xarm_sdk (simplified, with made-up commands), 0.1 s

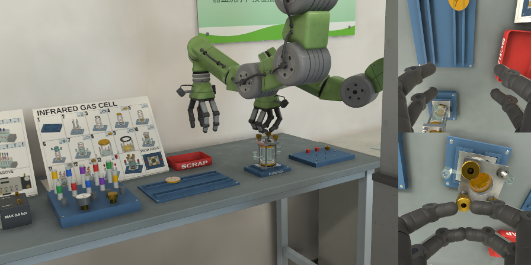R 521 12 133, 14 3 -99, -19 98 0, 12, tips 18 -15 131, 18 14 131, -18 6 130, -18 -6 130. L 562 233 179, 0 0 -100, 100 -1 0, 74, tips 19 45 146, 18 -45 147, -18 -45 146, -18 45 146. Base. Camera -702 881 467, 87 -44 -21, -46 -89 -5
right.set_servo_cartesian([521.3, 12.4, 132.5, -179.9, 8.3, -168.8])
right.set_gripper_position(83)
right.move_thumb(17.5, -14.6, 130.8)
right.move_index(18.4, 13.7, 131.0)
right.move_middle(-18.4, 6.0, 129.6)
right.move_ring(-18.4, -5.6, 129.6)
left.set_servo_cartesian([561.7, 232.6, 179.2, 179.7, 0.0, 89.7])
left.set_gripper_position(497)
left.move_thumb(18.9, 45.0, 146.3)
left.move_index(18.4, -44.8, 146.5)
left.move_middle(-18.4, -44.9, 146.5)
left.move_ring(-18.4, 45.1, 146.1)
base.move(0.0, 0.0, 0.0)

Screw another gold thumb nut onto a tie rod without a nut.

right.set_servo_cartesian([519.7, 2.7, 130.8, -179.8, 8.3, -199.3])
right.set_gripper_position(0)
right.move_thumb(17.8, -6.2, 126.3)
right.move_index(20.4, -0.3, 122.0)
right.move_middle(-18.4, -4.9, 122.7)
right.move_ring(-18.4, 5.4, 122.8)
left.set_servo_cartesian([561.7, 232.4, 179.3, 179.7, -0.1, 89.7])
left.set_gripper_position(499)
left.move_thumb(18.9, 45.1, 146.3)
left.move_index(18.4, -45.2, 146.5)
left.move_middle(-18.4, -45.3, 146.5)
left.move_ring(-18.4, 45.7, 146.1)
base.move(-0.2, 0.0, 0.0)
